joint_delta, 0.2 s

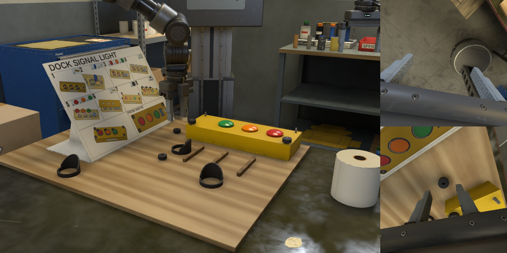R joints 89 14 -128 116 -56 -17 -35, 388 -140 76, 0 0 -100, -67 74 0, 46. L joints -19 119 3 136 -58 7 144, 321 463 284, 0 0 -100, 0 -100 0, 110. Torso joints 835. Base. Camera 1537 -103 458, -94 1 -34, 1 100 0

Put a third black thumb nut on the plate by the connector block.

R441510519455488472442500 L498499500500501498500500 T501 B500500500
